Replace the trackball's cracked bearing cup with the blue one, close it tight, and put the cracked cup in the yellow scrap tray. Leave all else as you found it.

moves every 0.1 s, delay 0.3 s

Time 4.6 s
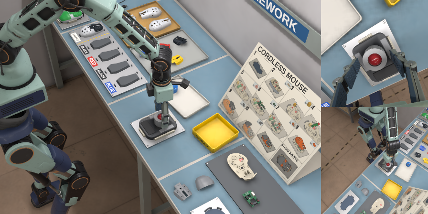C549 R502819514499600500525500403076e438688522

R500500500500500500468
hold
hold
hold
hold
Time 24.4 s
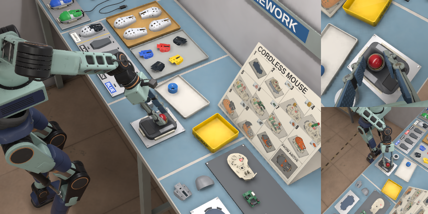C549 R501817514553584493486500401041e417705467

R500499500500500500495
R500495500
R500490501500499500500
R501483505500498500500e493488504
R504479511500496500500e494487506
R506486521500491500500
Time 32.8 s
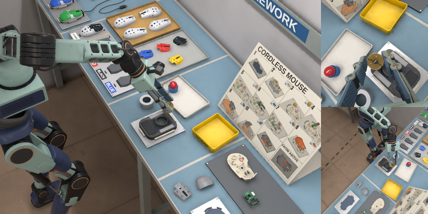C549 R509809524555583496493500400038e422701473

R512510516501497499500e514513507
R505510507e508510502
R501507502500499500500
hold
hold
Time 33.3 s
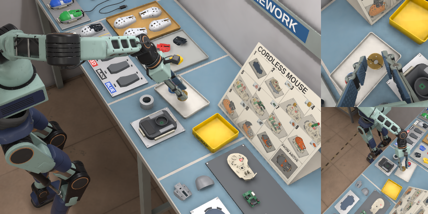C549 R521814541555583503505500400038e435709481

hold
R500505499
R500511499
R501514500
R501514501
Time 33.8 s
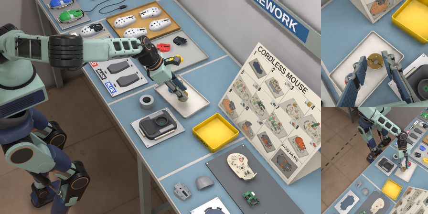C549 R522815541555583503506500400038e436710481

R500513500
R499509499
R499504500
hold
hold
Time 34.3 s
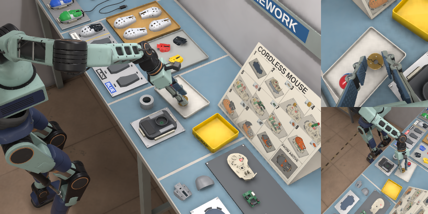C549 R522822541555583503506500400038e438715482

hold
R500500500500500500518
Re500503498
hold
hold
hold
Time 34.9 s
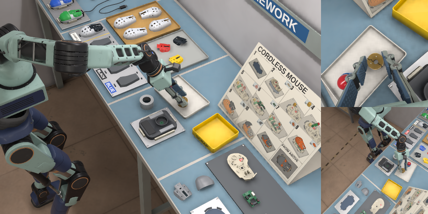C549 R522823541555583503506500400039e439715481

hold
R500497500
R500493500
R500486501
R499479502
R496478508500499500500e493485502
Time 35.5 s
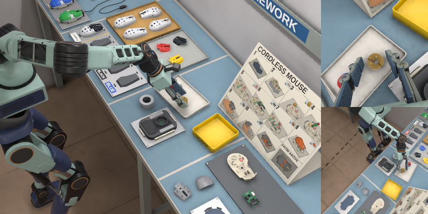C549 R522823541555583503506500400057e438716481

R492484516500497500500e496490503
R489493524500495500500e501494507
R486498530500494500500e505498509
R487501528500494501500e506499508
R489503524500495501500e506501506
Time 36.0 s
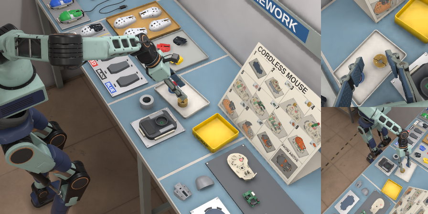C549 R520814545555583505508500400057e436709482

R492503518500496500500
R495501510
R497500505500499500500
R499500502
hold
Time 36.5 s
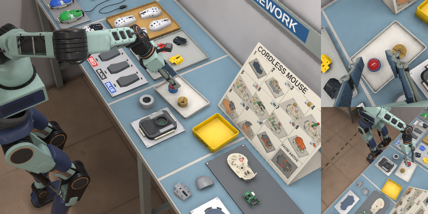C549 R514814558554584510518500402057e439709487

hold
R500505500
R500511500
R500518500
R500520500
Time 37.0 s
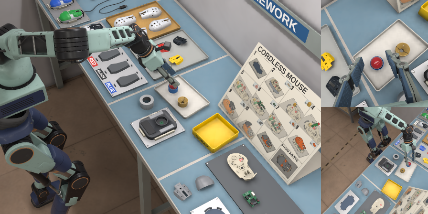C549 R513814560554584510519500402057e439709487

R500515501e506514498
R500510501
R500505500
hold
hold
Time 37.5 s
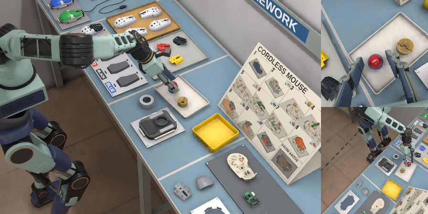C549 R513822560554584510519500402057e442715487

R500499500500500500475
hold
hold
hold
hold
hold
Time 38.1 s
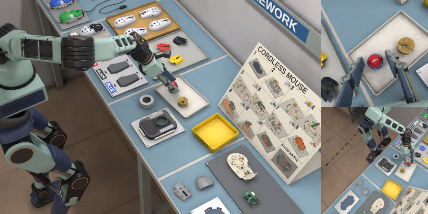C549 R513823560554584510519500402050e443716487

hold
R500495500500500500490
R500488500
R499478498
R498472495500501500500e486478497
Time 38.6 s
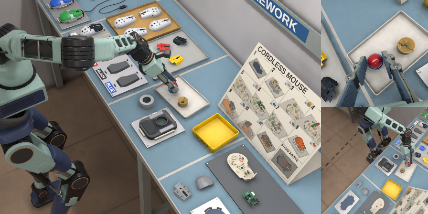C549 R513823560554584510519500402039e443716487

R496475485500503500500e483481492
R494481473500505500500e480483487
R491490462500508500500e477487482
R489497454500510500500e475490479
R488500450500510501500e474492479
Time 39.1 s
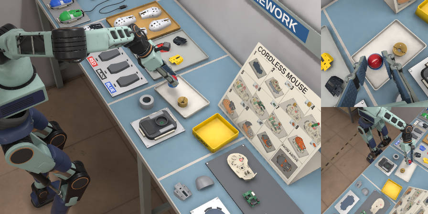C549 R512812557554583509516500401039e437707486

R487500450500510501500
R488500454500510500500
R489500459500509500500
R491502465499508501500e483497489
R493504472499506500500
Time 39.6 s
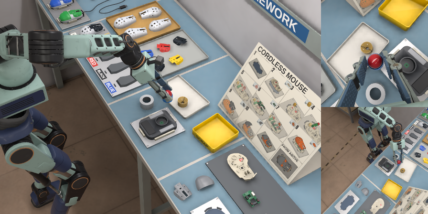C549 R506809532555584500500500400039e423701475

R496509482500504500500
R498513490500502500500
R499512496
R500509499
hold
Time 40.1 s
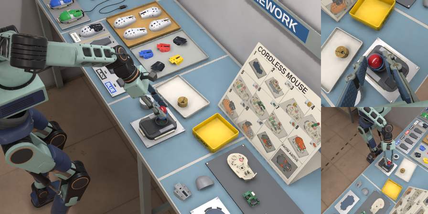C549 R502811515554584493487500401039e415700469

hold
hold
hold
hold
R500502500
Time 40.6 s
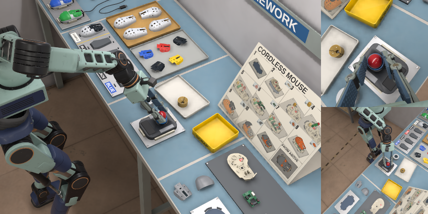C549 R501815514554584493486500401039e416703468

R500504500
R500505500
R500505500
R500506500
R499507500
R500506500
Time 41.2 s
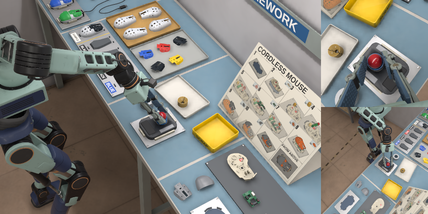C549 R501817514554584493487500401039e417704468

R500503500
hold
R500501500
hold
hold
R500501500500500500516
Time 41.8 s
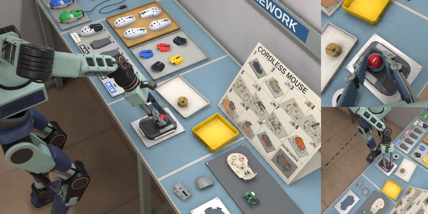C549 R501819514554584493487500401039e418707467

hold
hold
hold
hold
hold
R500497500
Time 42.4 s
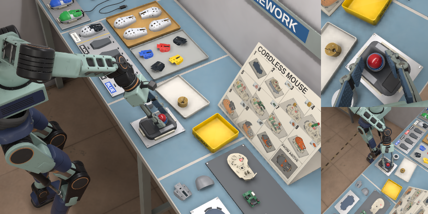C549 R501820514554584493486500401055e418707467

R500493500e497496500
R499486501e494489502
R499478502500500501500e491480507
R497478505500499504500e492476512
R495484511501498507500e496478515
R492492517501497510521e503484516
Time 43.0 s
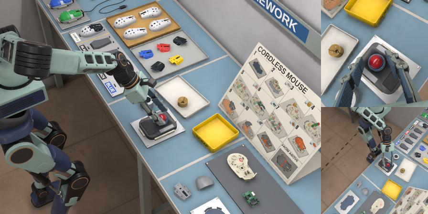C549 R501815514554584493486500401055e417704467

R490498522501495514500e509492514
R488502524501494516500e514500510
R487503526501494516500e517507507
R486503525501495516500
R486503525501495516500
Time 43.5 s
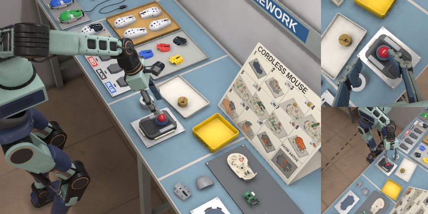C549 R497809523538592497493499400072e416695475

R488505524500495515500
R489507522500495514500
R491511517500496511500
R494516511500497507500
R496516506500499504500
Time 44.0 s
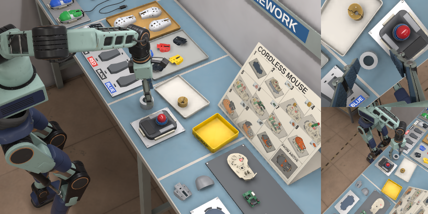C549 R490811536510599500503500400076e427700479

R498512502500500502500
R500507500
hold
hold
hold
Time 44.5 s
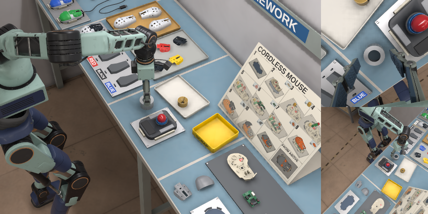C549 R487818541499600500507500400076e435707483

R500504500e502505498
R500509500
R500514500
R500517501
R500513501
R500508500
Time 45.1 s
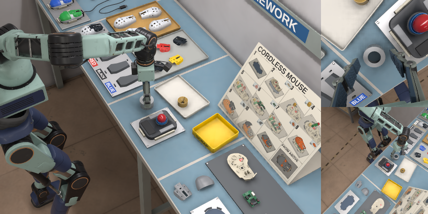C549 R487820540500600500507500400076e436709482

R500504500
hold
hold
hold
R500500500500500500468
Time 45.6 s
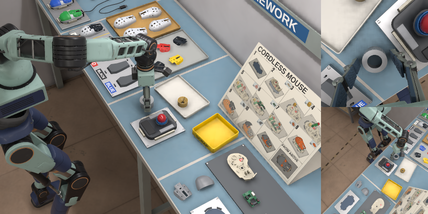C549 R487826541500600500507500400076e438712483

hold
hold
hold
hold
hold
hold
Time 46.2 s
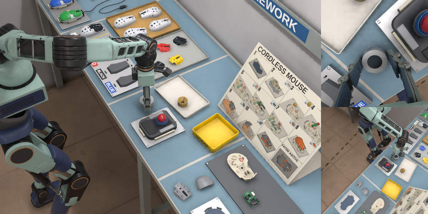C549 R487826541500600500507500400055e438712483

hold
R500497500
R500492500
R500482500
R500471500e490486498
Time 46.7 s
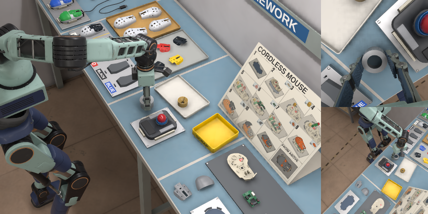C549 R487826541500600500507500400054e438712483

R502466494500498500500e487486495
R507466486500496500500e486489493
R514474476500494501500e488496490
R519487465500491501500e492506487
R522496460499490500500e495511485
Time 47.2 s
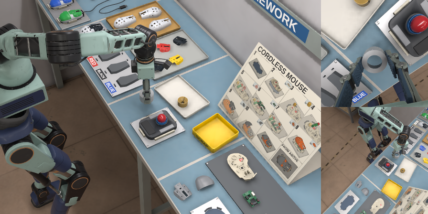C549 R488815540500600500508500400054e434706482

R521500461499490500500
R518504468499491499500
R513509476500494499500
R509514484500496499500
R504519492
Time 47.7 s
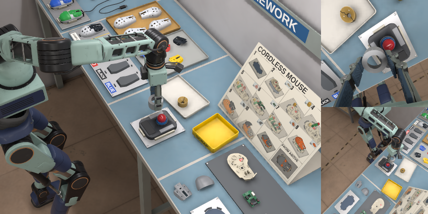C549 R498808522499600500524501403054e430709475

R502519498499499500500
R500513500
R500507500
R500502500
hold
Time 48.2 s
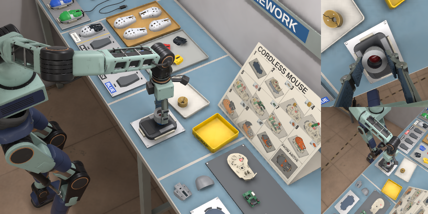C549 R502815514500600500531500405054e431715473

hold
R500502500
R500503500
R500504499
R500504499e500505498
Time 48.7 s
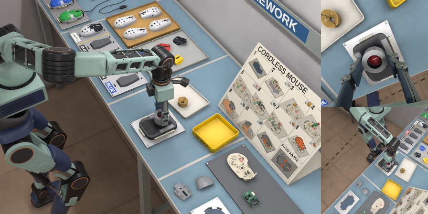C549 R502817514500600500531500405054e431715473

R500503500
R500503500500501500500
R500503500500507499500
R500503500500515499500
R500503500500527500500
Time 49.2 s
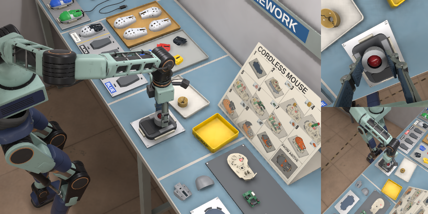C549 R502819514499600501531501405054e432717473

R500503501500538500500e502493506
R500503501500546500500
R500503501500552500500
R500503501500553500500e503489510
R500503501501553500500
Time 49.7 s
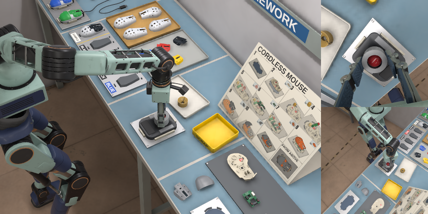C549 R502819514500600500484500401054e432714474

R500503501501554500500
R500503501501553500500e502489511
R500503501501553499500
R500503501500553499500e502489512
R501503501500553499500
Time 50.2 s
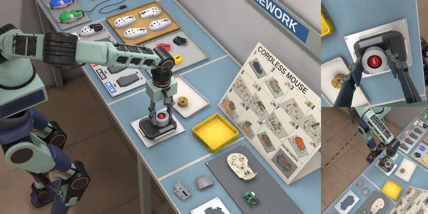C549 R502819514500600500408499461054e433707480

R501503501501554499500
R501503501501555499500
R501503501500553499500e502489515
R501503500500553499500
R501503500500553499500
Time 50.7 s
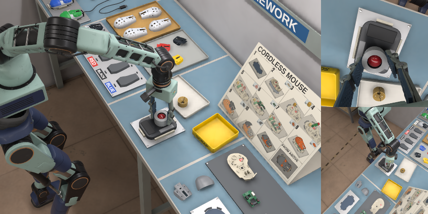C549 R502819514499600500418499557054e434701487

R501503500500554499500e503491518
R501503500500554499500
R501503500500554499500
R501503500500553500500e504494517
R501502500500554500500
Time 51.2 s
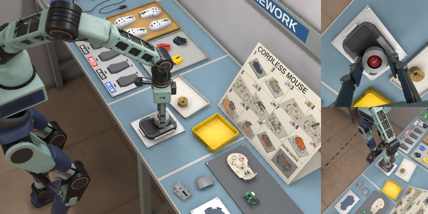C549 R502819514500600501504499600054e435695496

R501502500500554500500
R500502500500553499500
R500502499500554499500e502496517
R500502499501554499500
R500502500501553499500
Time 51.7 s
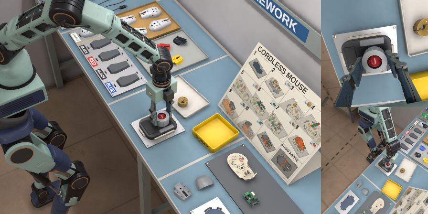C549 R502819514500600500586500551054e437691506

R500502500500554499500
R500502500500554499500e503498518
R500502500500554499500
R500502500500552499500
R500502500500545499500
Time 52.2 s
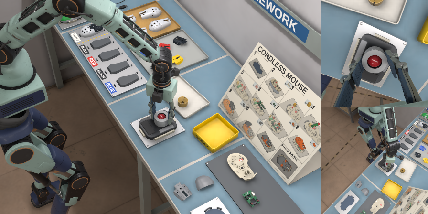C549 R502820514499600500589501454054e438689516

R500502500500535500500e502500511
R500502500499523500500
R500502500499513500514
R500502500500506500500
hold
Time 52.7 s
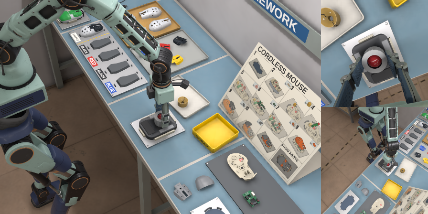C549 R502820514500600501528501404054e439689524

hold
hold
hold
R500500500500489500500
R500500500499476500500
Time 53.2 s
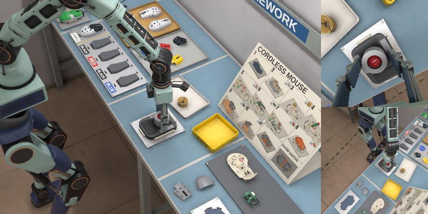C549 R502820514500600500520500402068e439689525

R500500500499463500500
R500500500500452500500e497501481
R500500500500448500500
R500500499500448500500
R500500500499448501500e498502480
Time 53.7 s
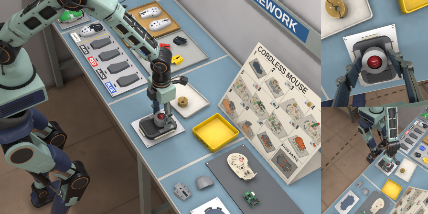C549 R502820514500600500560500420068e439689523

R500500500499448501500
R500500500500447500500
R500500500500449500500
R500500500500448500500
R500501500500447501500e497507480
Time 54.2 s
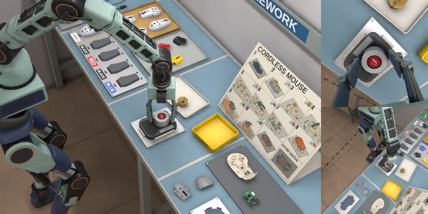C549 R502820514500600500600500507068e438690512

R499501500500447501500
R500500500500448500500
R500499501500448500500e497507481
R500500500499447500500
R500501499499447500500
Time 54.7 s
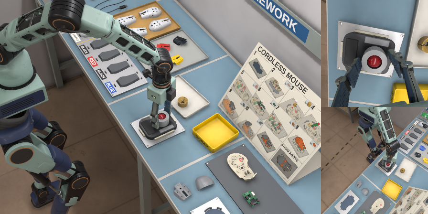C549 R502820514500600500549500587068e436693503

R500501501500448501500e498511482
R500500500500447501500
R500500499499448500500e497511483
R500500500499449500500
R500501501500448500500
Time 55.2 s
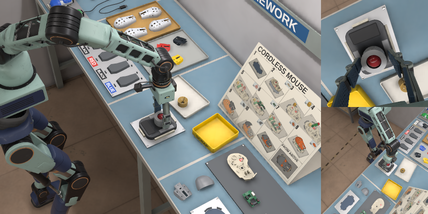C549 R502820514500600500453500588068e435697493

R500500500500447501500
R500500500500448501500e498514485
R500500500500447500500
R500501500500447500500e498513486
R500500501499448500500
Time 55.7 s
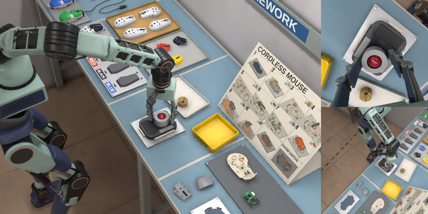C549 R502820514500600500400500509068e434703485

R500500500499448500500e499513489
R500500500500448500500
R500501500500447500500
R500500500499448500500e499513491
R500500500499449501500
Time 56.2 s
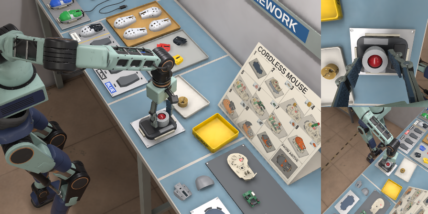C549 R502820514500600500439500421068e433710478

R500500500500458501500
R500500500500471500500
R500500500500484500500
hold
hold
